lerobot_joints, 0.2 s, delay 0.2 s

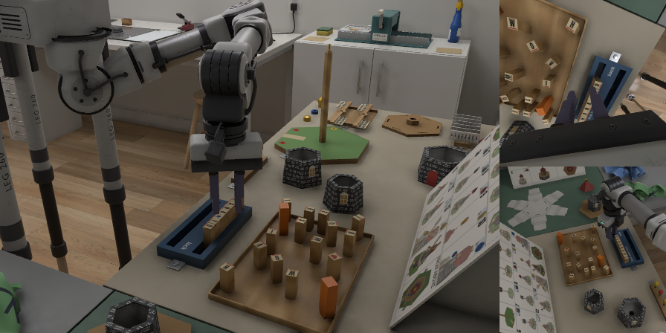R joints -47 106 84 120 73 86 -17, 636 -106 90, 0 -1 -100, -83 -55 0, 26. Torso joints 518. Camera 987 -705 495, -41 80 -43, 89 46 0
{"j1.pos": -47.5, "j2.pos": 106.5, "j3.pos": 84.1, "j4.pos": 120.2, "j5.pos": 72.7, "j6.pos": 86.4, "j7.pos": -16.6, "grip.pos": 24, "t1.pos": 517.6}

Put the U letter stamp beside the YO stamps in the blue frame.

{"j1.pos": -47.9, "j2.pos": 107.9, "j3.pos": 87.4, "j4.pos": 112.8, "j5.pos": 72.2, "j6.pos": 85.6, "j7.pos": -56.1, "grip.pos": 23, "t1.pos": 518.7}
